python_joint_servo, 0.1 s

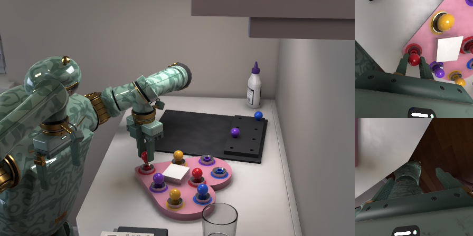R joints 155 48 -81 123 -91 133 -144, 369 -184 160, 0 0 -100, 0 -100 0, 110. L joints 136 32 -81 117 -106 124 118, 445 102 78, 0 2 -100, 96 -30 0, 29. Torso joints 101. Base. Camera 1093 -946 808, -41 80 -44, 89 46 -1
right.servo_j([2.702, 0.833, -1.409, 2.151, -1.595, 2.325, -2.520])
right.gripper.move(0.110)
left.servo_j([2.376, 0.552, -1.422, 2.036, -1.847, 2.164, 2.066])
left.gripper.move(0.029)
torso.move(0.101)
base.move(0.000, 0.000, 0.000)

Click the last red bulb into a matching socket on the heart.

left.servo_j([2.347, 0.556, -1.427, 2.061, -1.862, 2.141, 2.092])
left.gripper.move(0.017)
